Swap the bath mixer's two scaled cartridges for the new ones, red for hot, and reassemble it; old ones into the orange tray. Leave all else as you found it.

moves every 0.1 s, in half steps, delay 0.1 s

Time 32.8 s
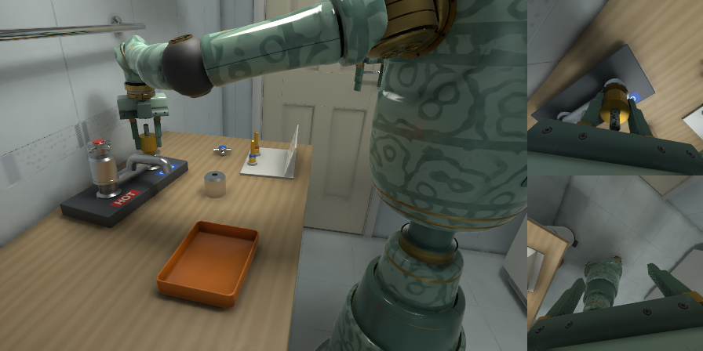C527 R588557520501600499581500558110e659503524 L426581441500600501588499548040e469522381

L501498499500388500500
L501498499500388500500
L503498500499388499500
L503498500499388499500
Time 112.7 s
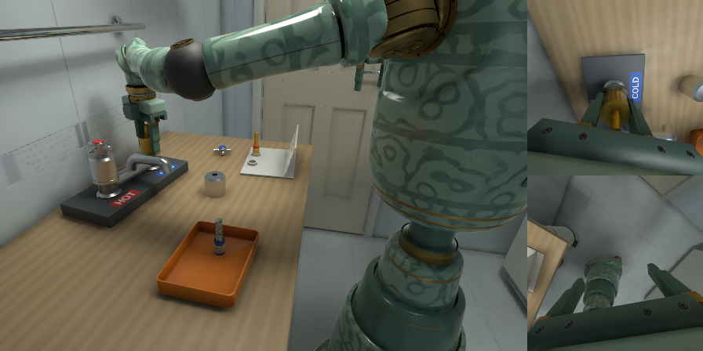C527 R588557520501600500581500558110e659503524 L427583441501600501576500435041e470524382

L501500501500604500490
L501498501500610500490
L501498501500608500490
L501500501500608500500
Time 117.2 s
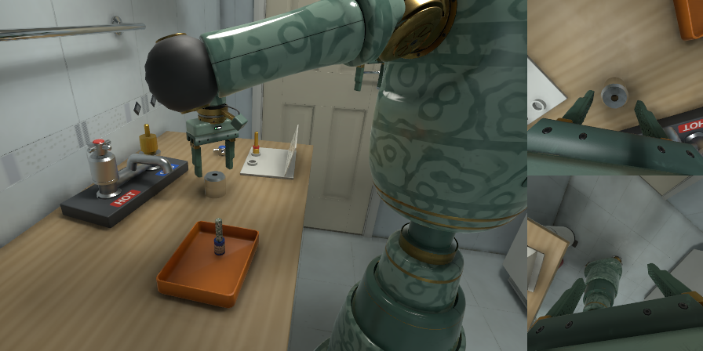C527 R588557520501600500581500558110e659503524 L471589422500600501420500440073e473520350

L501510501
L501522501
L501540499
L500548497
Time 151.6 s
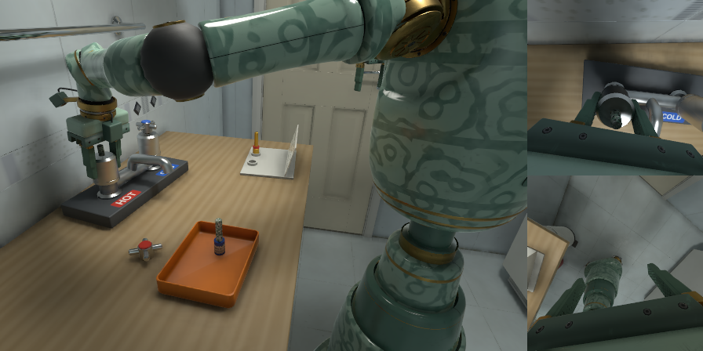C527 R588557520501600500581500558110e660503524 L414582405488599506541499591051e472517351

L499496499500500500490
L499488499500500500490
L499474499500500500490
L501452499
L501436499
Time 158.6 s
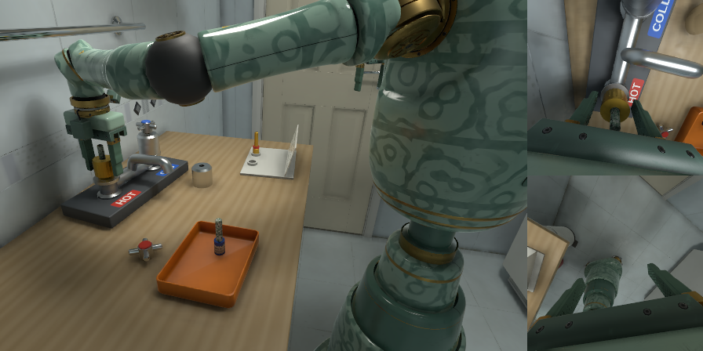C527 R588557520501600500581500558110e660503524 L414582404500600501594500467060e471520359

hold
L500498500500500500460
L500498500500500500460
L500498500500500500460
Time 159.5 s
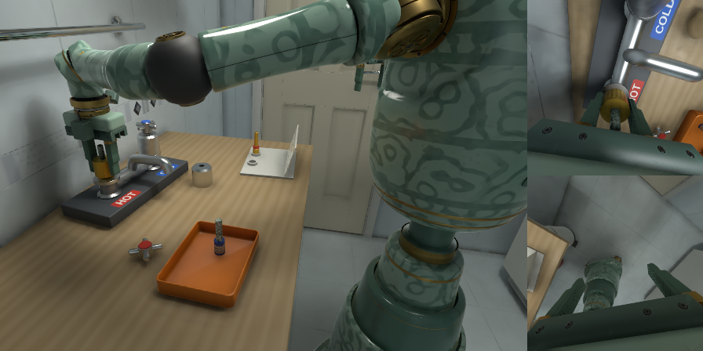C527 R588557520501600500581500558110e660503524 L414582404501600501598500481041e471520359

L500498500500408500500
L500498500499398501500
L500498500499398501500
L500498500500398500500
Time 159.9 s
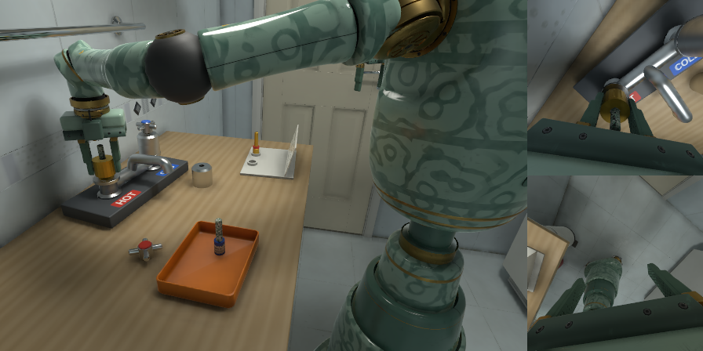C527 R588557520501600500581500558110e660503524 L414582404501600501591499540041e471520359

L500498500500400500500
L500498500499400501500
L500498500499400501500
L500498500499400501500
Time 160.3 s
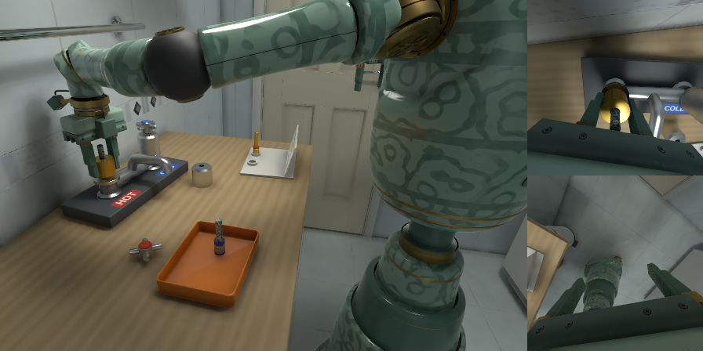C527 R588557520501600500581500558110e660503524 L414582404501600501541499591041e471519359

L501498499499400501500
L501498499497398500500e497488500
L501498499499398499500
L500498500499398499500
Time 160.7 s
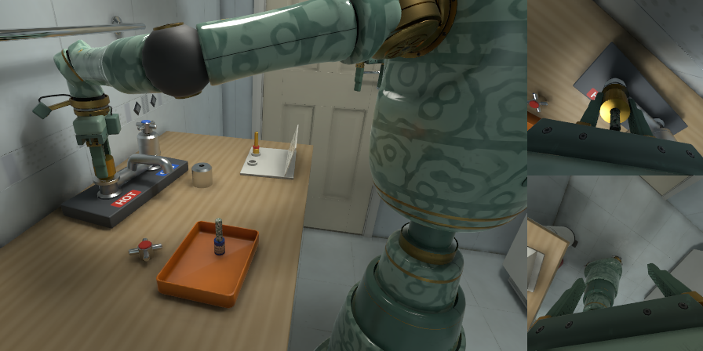C527 R588557520501600500581500558110e659503524 L414582404500600501469499595041e470517358

L500498500499400499500
L500498500499400499500
L500498500499406499500
L500498500499438499500
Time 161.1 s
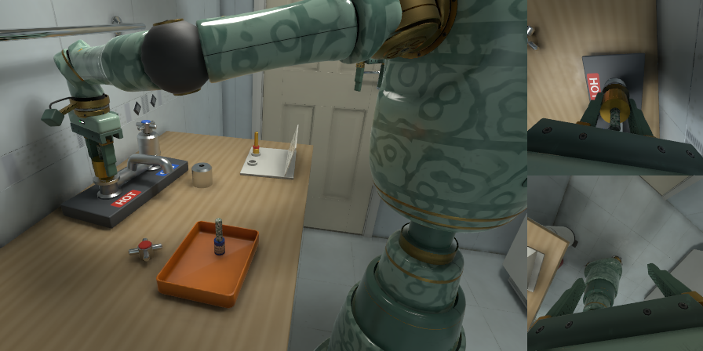C527 R588557520501600500581500558110e660503524 L414582404500600502409499542041e470516358

hold
hold
hold
L501498499499500499510
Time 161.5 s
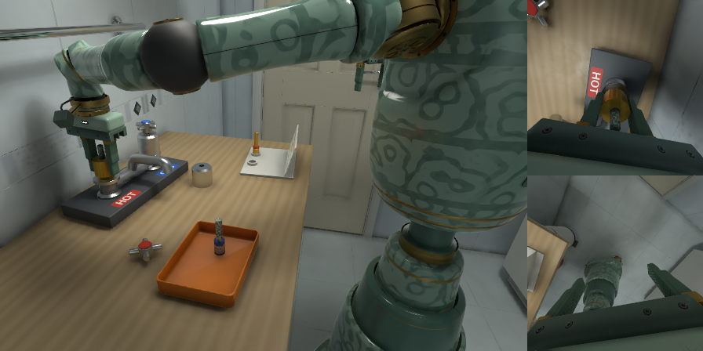C527 R588557520501600500581500558110e660503524 L414582404500600502406500533041e470516358

L501498499499500499509
hold
hold
L500500500500524500500
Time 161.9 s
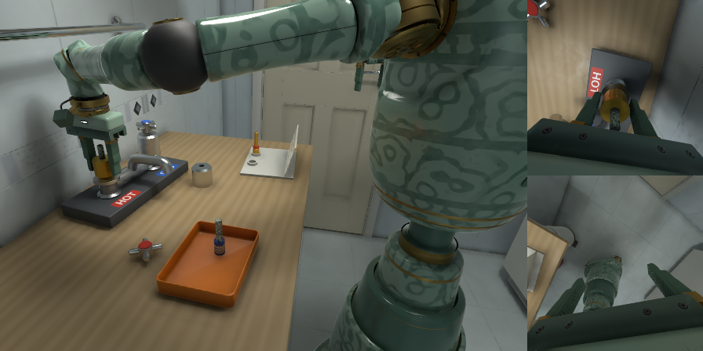C527 R588557520501600500581500558110e660503524 L414582404501600501405500533050e470516359

L500500500500564500500
L500500500500594500500
L500500500500604500500
L501500499500606500500
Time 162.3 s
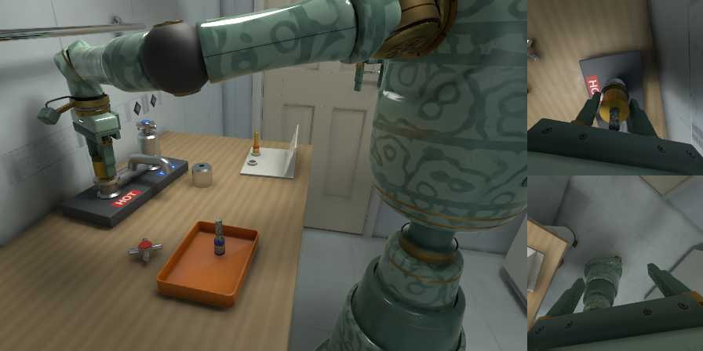C527 R588557520501600500581500558110e659503524 L414582404500600501439500580050e470517359

L501498499500604500500
L501498499500604500500
L500500500500604500500
L500500500500606500500
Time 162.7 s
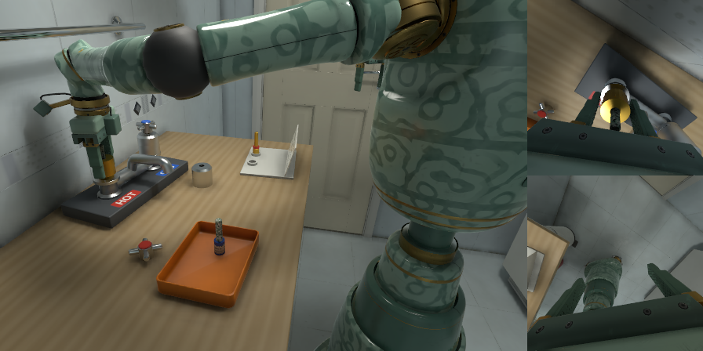C527 R588557520501600500581500558110e659503524 L414582404500600501511499599050e470518359

L501498499500606500500
L501498499500604500500
L500498500500604500500
L500500500499606499500
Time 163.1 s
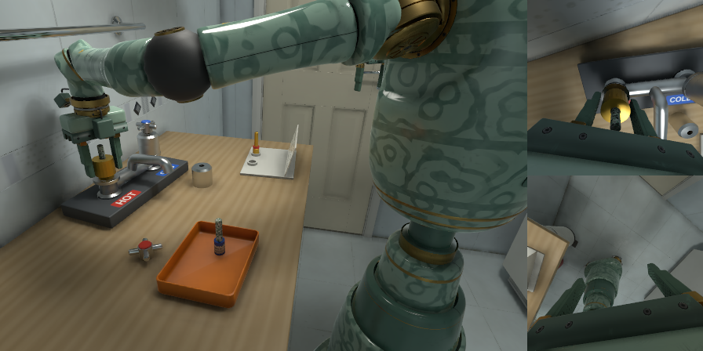C527 R588557520501600500581500558110e660503524 L414582404500600501571499571050e471519358

L501500499499604499500
L500500500500602500500
L500500500500606500500e500498500
L501498501500606500500
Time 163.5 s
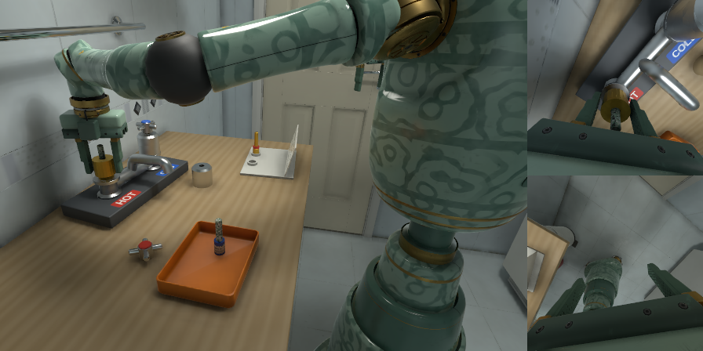C527 R588557520501600500581500558110e660503524 L414582404500600501600500502050e471520359

L501498499501604499500
L501500499501604499500
L500500500500604500500
L500498500500604500500
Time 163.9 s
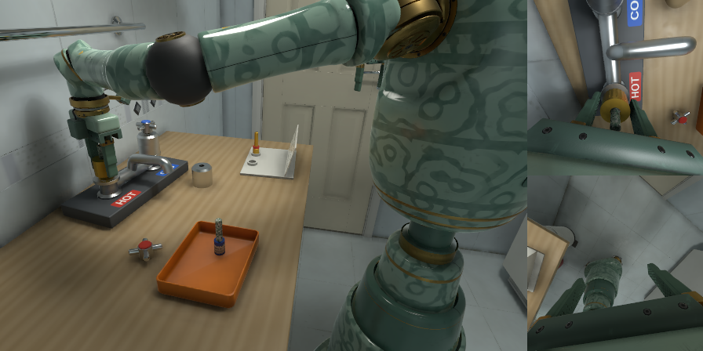C527 R588557520501600500581500558110e660503524 L414582404501600501567500425050e471521359

L500498500500604500500
L501498499501586501460
L501500499501552501460
L501500499500512500460
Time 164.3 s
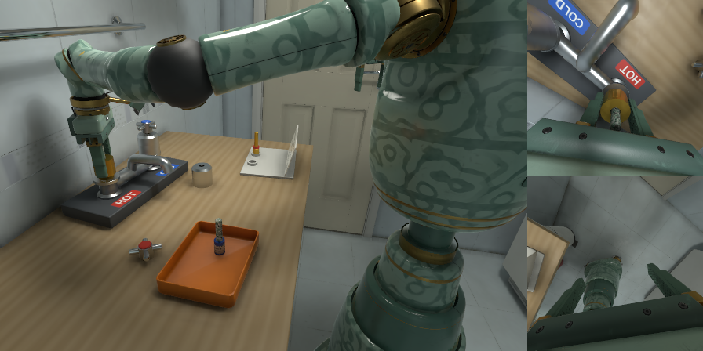C527 R588557520501600499581500558110e660503524 L414582404500600501516501401041e471521359

L500500500500474500490
L500500500500438500490
L500500500500410500490
L500500500500394500500
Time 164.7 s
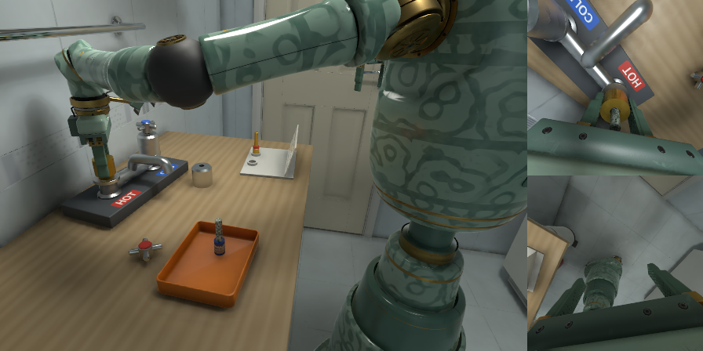C527 R588557520501600500581500558110e659503524 L414582404500600501550501413041e471521359

L500500500500388500500
L500500500500388500500
L500500500500390500500
L500500500500388500500
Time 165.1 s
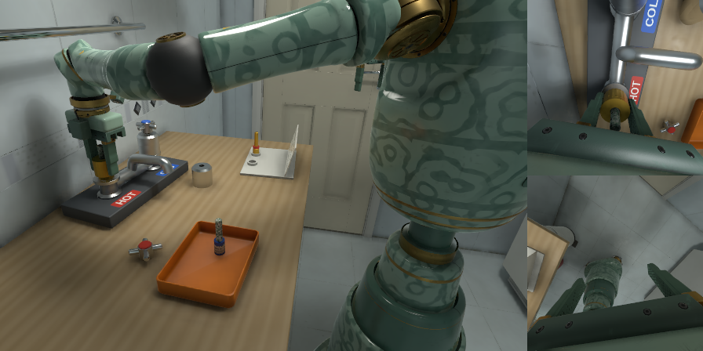C527 R588557520501600500581500558110e660503524 L414582404500600501594500466041e471521359

L500500500500388500500
L500500500500388500500
L500500500500388500500
L500500500500388500500e497488500
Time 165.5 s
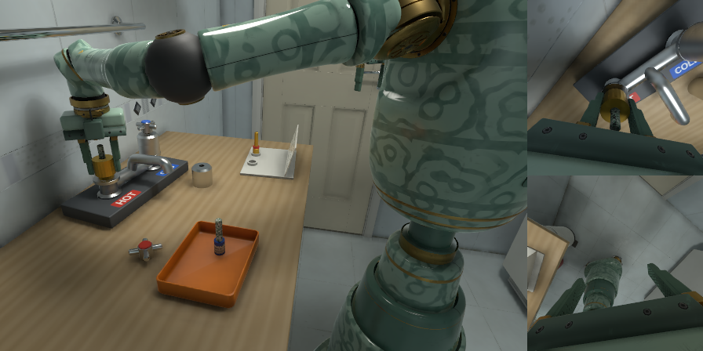C527 R588557520501600500581500558110e660503524 L414582404500600501589499546041e471520359

L500500500499388499500
L500500500499390499500
L500500500500388500500
L500500500500388500500
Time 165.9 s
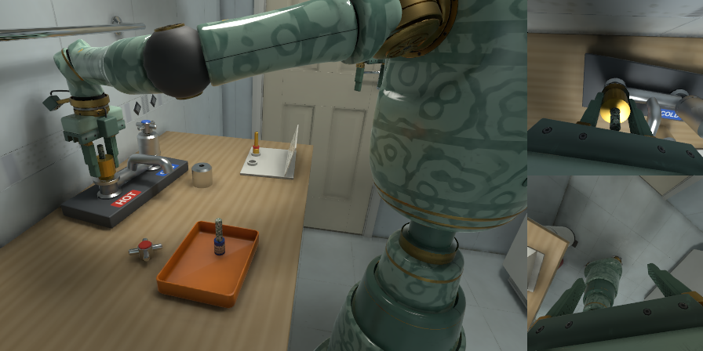C527 R588557520501600500581500558110e660503524 L414582404500600501518499598041e470518359

L501500499500388500500
L500500500500390500500
L500500500499388499500
L500500500499388499500
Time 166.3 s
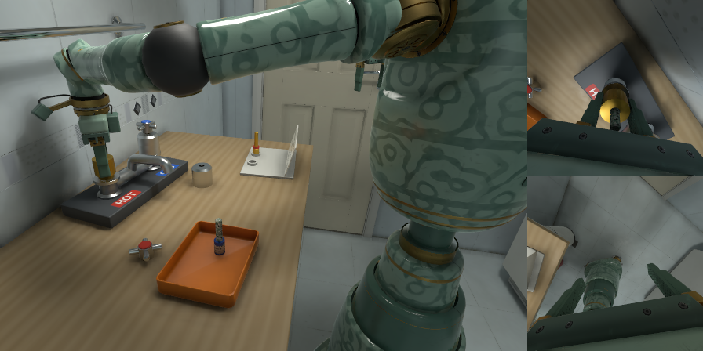C527 R588557520501600500581500558110e660503524 L414582404500600501450499586041e470517358

L500500500499388499500
L500500500499412499500
L500500500499456499500
L501500499499488499500
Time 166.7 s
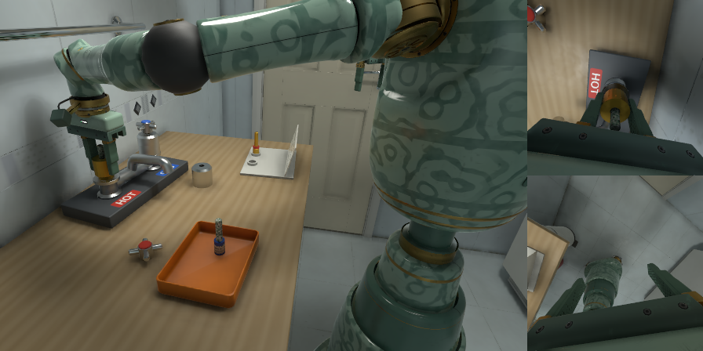C527 R588557520501600500581500558110e660503524 L414582404500600501406500535041e470516358

hold
hold
L500500500499500499510
L500500500499500499509
hold
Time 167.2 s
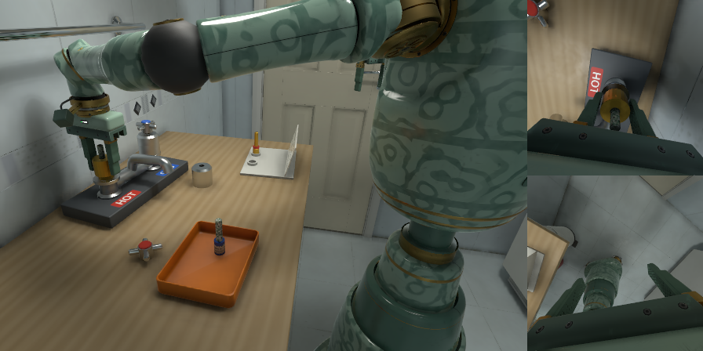C527 R588557520501600500581500558110e660503524 L414582404500600501406500533050e470516359

hold
L501498499500524500500
L501498499500564500500
L501500499500594500500
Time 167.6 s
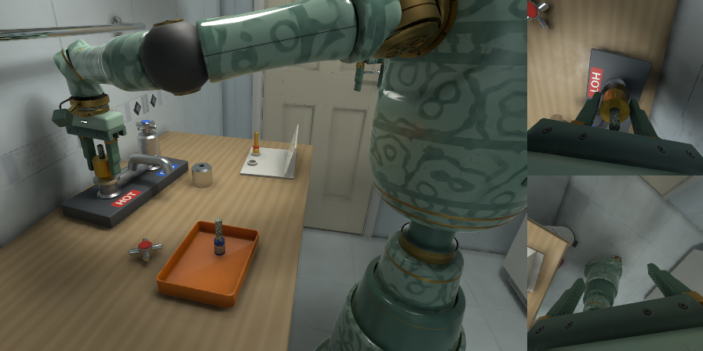C527 R588557520501600500581500558110e660503524 L414582405501600501408500538050e470517359

L500500500500602500500
L500498500500604500500
L501498499500604500500
L501500499501604499500
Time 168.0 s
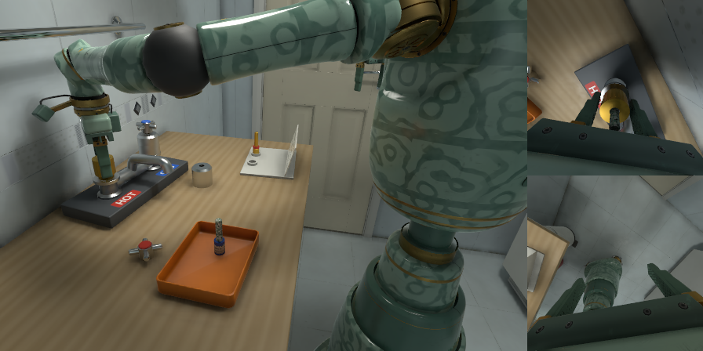C527 R588557520501600500581500558110e660503524 L414582404500600501465499594050e470518359

L500498500501604499500
L500500500500604500500
L500500500500604500500e500498500
L501500499500606500500
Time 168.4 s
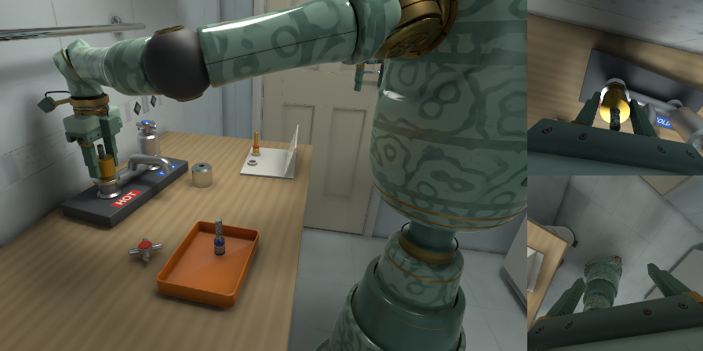C527 R588557520501600500581500558110e660503524 L414582404501600501530499595050e471519359

L501498499500604500500
L501498499500604500500
L500498500500606500500
L500500500500604500500
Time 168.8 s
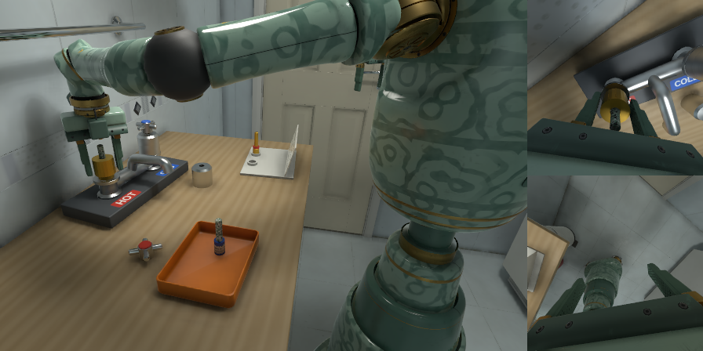C527 R588557520501600500581500558110e660503524 L414582404501600501588499548050e471519359

L500500500500604500500
L500500500500604500500
L500498500500606500500
L501498499500604500500
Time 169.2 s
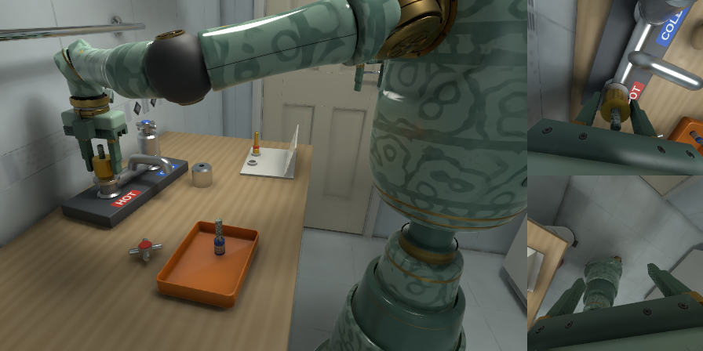C527 R588557520501600500581500558110e660503524 L414582404500600501594500465050e471520359

L501500499500604500500
L500500500501604499500
L500498500501606499500
L501498499500586500460
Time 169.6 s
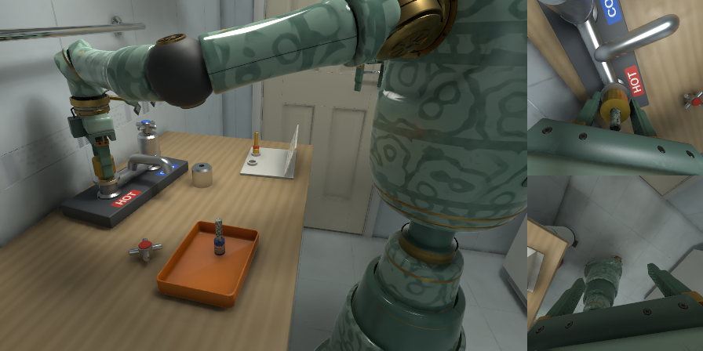C527 R588557520501600500581500558110e660503524 L414582404501600501552500414050e471521359

L503500500500552500460
L500500500500512500490
L500500500500474500490
L500500500500438500490
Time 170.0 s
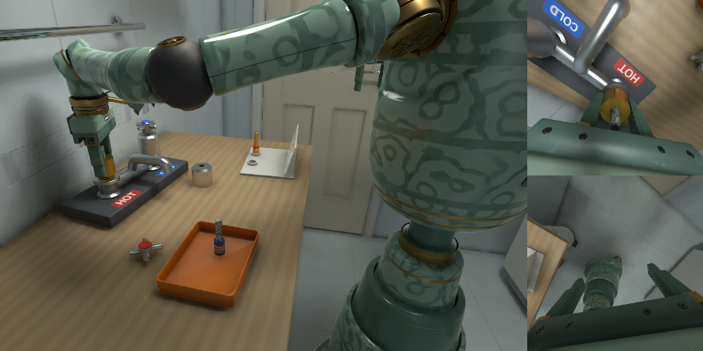C527 R588557520501600500581500558110e659503524 L414582404501600501513501401041e471522359

L500500500499410501500
L500500500499394501500
L500500500499388501500
L500500500499388501500e497488497
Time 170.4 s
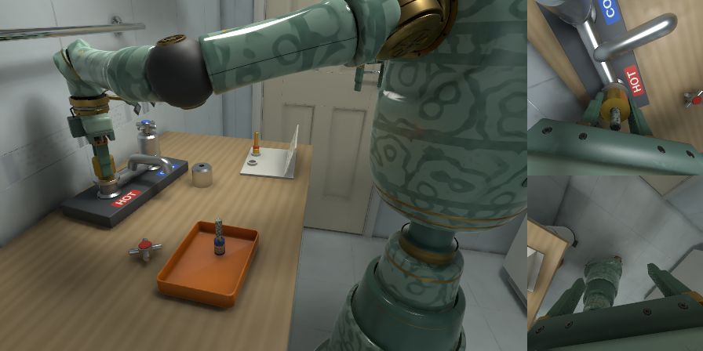C527 R588557520501600500581500558110e659503524 L414582404501600501566500425041e471521359

L500500500499388501500
L500500500500388500500
L500500500500390500500
L500500500500390500500
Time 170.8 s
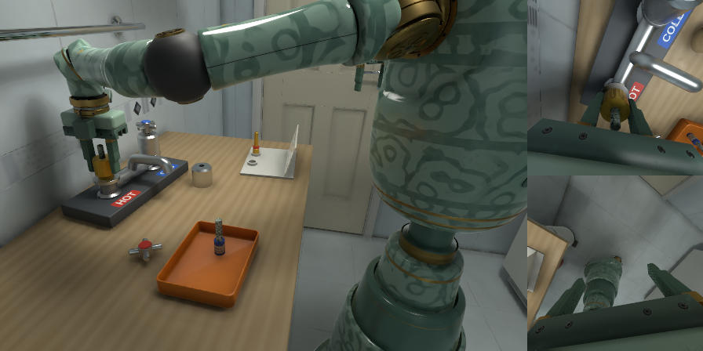C527 R588557520501600500581500558110e659503524 L414582404501600501600499507041e471519359

L500500500500388500500
L500500500500386500500
L500500500500388500500
L500500500500388500500
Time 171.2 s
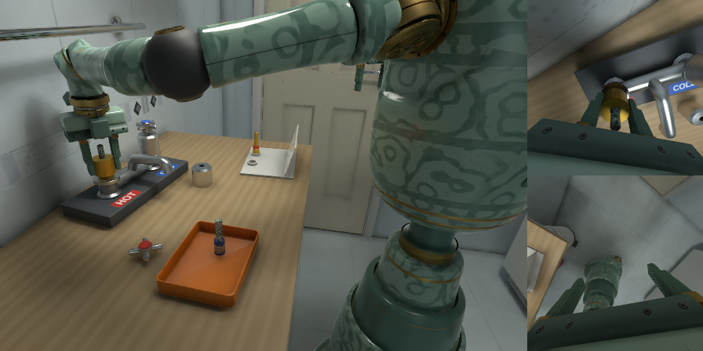C527 R588557520501600500581500558110e660503524 L414582404500600501571499570041e470518358

L500500500499390499500
L500500500499388499500
L500500500499390501500
L500500500499388501500
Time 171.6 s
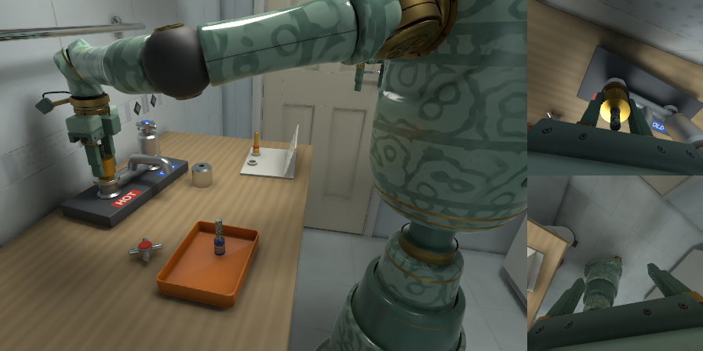C527 R588557520501600500581500558110e660503524 L414581404501600501498499600041e470518358

L499500499499390499500
L499500499499388499500
L499500499497388500500
L499500499499412499500
